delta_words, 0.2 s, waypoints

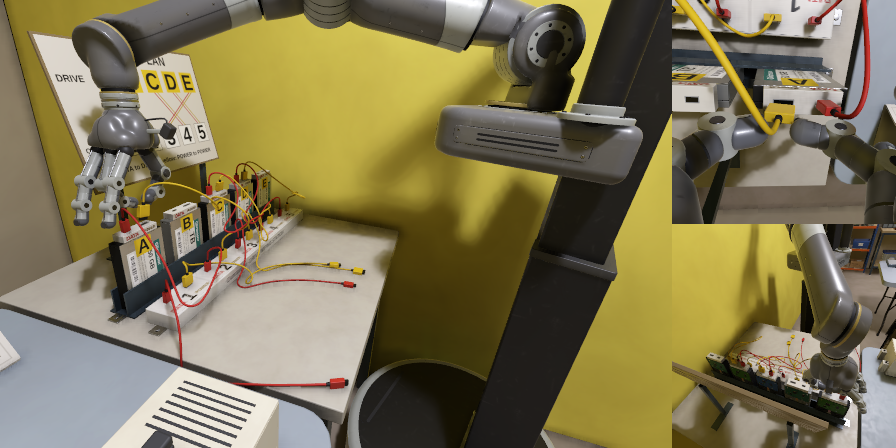R -370 247 617, 8 99 -11, -27 -8 -96, 15, tips 0 -24 160, 30 95 177, 0 15 161, -30 94 177. Base. Camera 454, 3 39 92, 100 -8 0

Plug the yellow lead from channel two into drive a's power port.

R right 1 tipaway 0 close 15t500512493i500500500m500486492r500501500 B500500500
